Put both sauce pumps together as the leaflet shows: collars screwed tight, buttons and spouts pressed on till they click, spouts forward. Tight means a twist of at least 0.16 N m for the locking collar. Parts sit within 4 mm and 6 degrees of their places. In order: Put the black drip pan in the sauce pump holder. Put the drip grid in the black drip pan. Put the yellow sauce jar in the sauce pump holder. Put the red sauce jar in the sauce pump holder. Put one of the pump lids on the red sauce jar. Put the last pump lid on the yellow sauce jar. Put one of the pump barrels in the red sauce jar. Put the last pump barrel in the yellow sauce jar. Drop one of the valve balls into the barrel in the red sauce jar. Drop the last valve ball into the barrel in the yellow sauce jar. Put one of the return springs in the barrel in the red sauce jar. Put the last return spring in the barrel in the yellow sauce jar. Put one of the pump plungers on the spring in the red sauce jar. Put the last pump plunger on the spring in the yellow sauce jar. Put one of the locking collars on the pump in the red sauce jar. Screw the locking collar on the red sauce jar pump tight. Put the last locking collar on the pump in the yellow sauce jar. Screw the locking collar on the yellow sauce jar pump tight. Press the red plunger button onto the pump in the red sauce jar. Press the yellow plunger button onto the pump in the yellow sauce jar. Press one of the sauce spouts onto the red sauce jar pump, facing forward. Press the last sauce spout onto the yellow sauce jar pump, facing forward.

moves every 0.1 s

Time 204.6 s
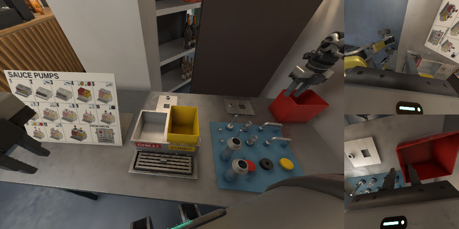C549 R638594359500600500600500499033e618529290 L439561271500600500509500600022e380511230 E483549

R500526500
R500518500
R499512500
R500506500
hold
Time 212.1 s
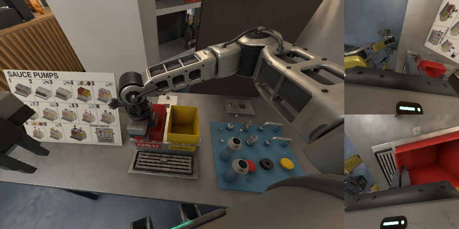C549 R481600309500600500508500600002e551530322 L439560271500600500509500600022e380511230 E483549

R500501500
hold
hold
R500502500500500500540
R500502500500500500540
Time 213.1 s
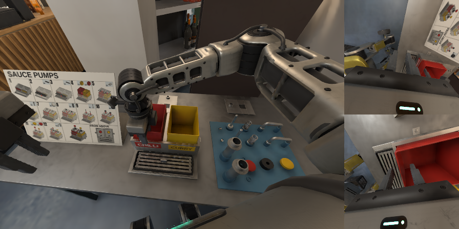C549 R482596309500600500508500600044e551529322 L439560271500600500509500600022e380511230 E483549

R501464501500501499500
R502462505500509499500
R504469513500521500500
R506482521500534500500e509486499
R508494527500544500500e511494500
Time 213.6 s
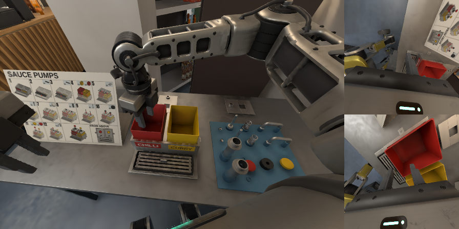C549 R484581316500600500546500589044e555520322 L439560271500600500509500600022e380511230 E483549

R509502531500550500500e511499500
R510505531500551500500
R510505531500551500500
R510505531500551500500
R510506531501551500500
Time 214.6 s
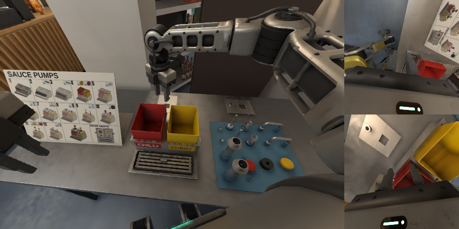C549 R494586350500600500564500423044e561522322 L439560271500600500509500600022e380511230 E483549

R509512531500550500500
R509519531500550499500
R508528526500543499500
R506537518501530500500
R504536510501517500500
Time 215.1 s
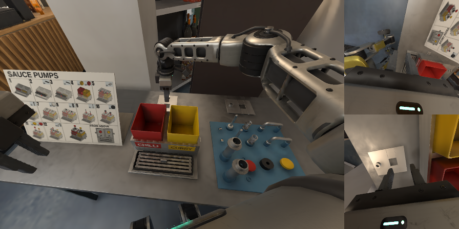C549 R499601364500600500494500400044e556530322 L439560271500600500509500600022e380511230 E483549

R501526504
R499515500
R500506500
hold
hold
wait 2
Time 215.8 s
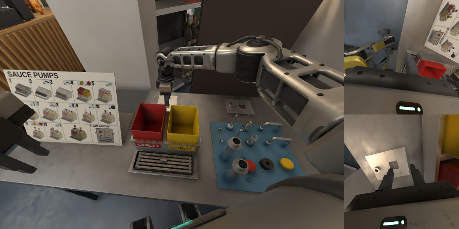C549 R499606364500600500492500400044e554534322 L439560271500600500509500600022e380511230 E483549

hold
hold
R496509500
R493520500
R493531500
R495536500
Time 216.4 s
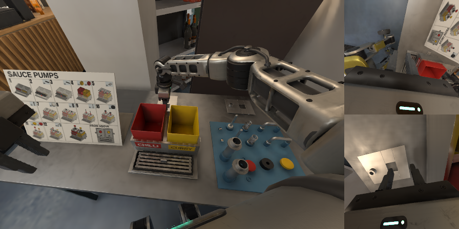C549 R496614365500600500492500400044e550539321 L439560271500600500509500600022e380511230 E483549

R498530499
R500518500
R500508500
hold
hold
hold
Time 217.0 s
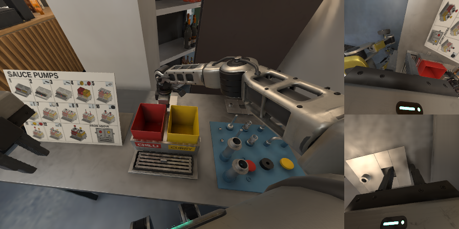C549 R496624364500600500492500400044e547544320 L439560271500600500509500600022e380511230 E483549

hold
R500500501500501500460
R500500501500501500460
R500500500500500500465
hold
R500495500
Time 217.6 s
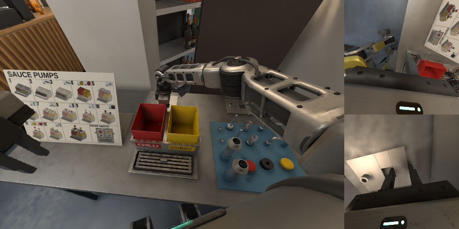C549 R496623364500600500491500400035e547544320 L439560271500600500509500600022e380511230 E483549

R500485500
R500469499500497500500e510478504
R502453497500493500500
R504443493500486500500
R506441488500476500500
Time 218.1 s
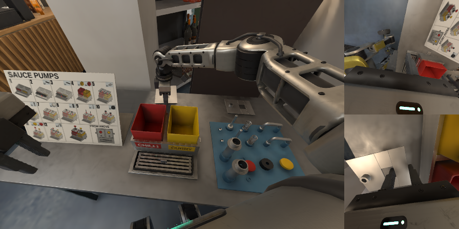C549 R497605363500600500503500400035e554532322 L439561271500600500509500600022e380511230 E483549

R508447485500468500500
R509456483500464500500
R509466481499462500500
R509473481499461500500
R509478481500461500500
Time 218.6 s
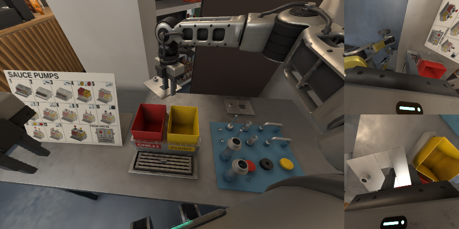C549 R502581352500600500571500429035e566521321 L439561271500600500509500600022e380511230 E483549

R509481482500461500500
R507484482500461500500
R504485483500461500500
R499485485500461500500
R495486487500462500500
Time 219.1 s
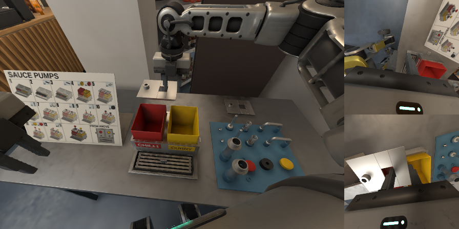C549 R504573344500600500599500490035e572517320 L439561271500600500509500600022e380511230 E483549

R490486488500462500500e494493500
R486485489499461500500e491491500
R483486490499461501500
R482488491500462501500
R482490491500462501500
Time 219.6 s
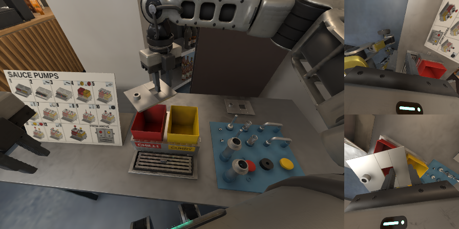C549 R496565337500600500575500566035e567514320 L439560271500600500509500600022e380511230 E483549

R481493492500462500500
R481501491500462500500
R481510491500461501500
R484522493499466501500
R488535495499477500500
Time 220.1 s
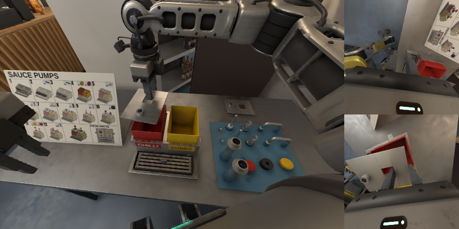C549 R486571333500600500517500598035e558517322 L439560271500600500509500600022e380511230 E483549

R493538497500487500500
R498528498500494501500
R500515499
hold
R500501500
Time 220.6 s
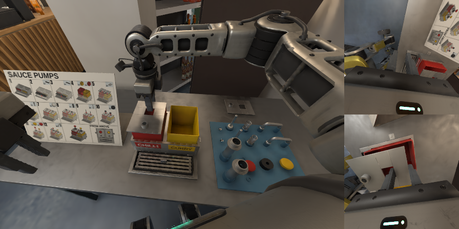C549 R485582332499600500509500600035e557524322 L439560271500600500509500600022e380511230 E483549

hold
hold
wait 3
R499503508500499499500
R498507516
R498511515499499500500
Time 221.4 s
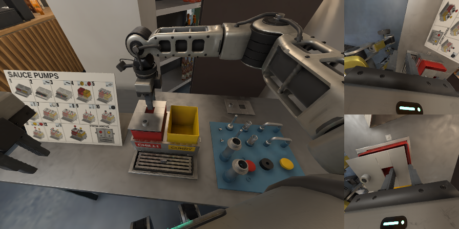C549 R485584337500600500508500600035e555525322 L439560271500600500509500600022e380511230 E483549

R499512510
R500510505
R500506502
R499505500
R500506499
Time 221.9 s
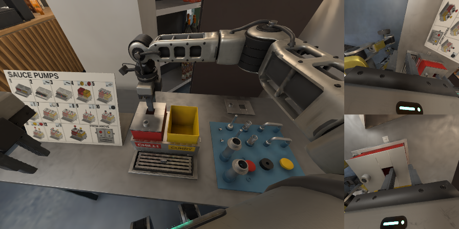C549 R484589339500600500508500600035e554528322 L439560271500600500509500600022e380511230 E483549

R500505500
hold
hold
R500502500500500500515
R500502500500500500509
R501502500
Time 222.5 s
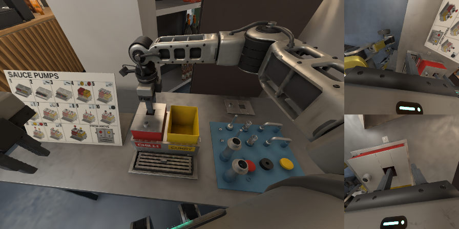C549 R484590339500600500508500600044e554528322 L439560271500600500509500600022e380511230 E483549

hold
R500498500
R500491500
R500482500
R503478501500502500500
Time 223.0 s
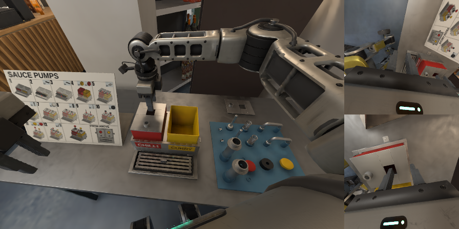C549 R484586339500600500508500600044e555526322 L439560271500600500509500600022e380511230 E483549

R509479503500504500500
R522489508500509500500
R535500513500515500500
R546508517500521500500e540501496
R553511519499524500500e544502493
